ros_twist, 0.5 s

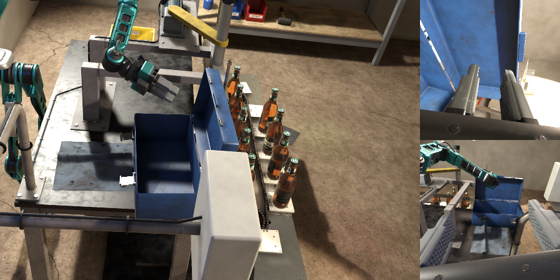R 350 -58 527, -8 99 -7, 96 9 26, 94. L 344 697 325, 20 90 -38, 26 32 91, 30. Camera 1567 627 1177, -76 13 -64, 6 99 14

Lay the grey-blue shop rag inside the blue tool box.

right_twist: {linear: {x: 0.000, y: 0.000, z: 0.000}, angular: {x: 0.00, y: 0.00, z: 0.00}}
right_gripper: {position: 0.094}
left_twist: {linear: {x: -0.086, y: -0.228, z: -0.106}, angular: {x: -0.06, y: 0.79, z: -0.37}}
left_gripper: {position: 0.024}
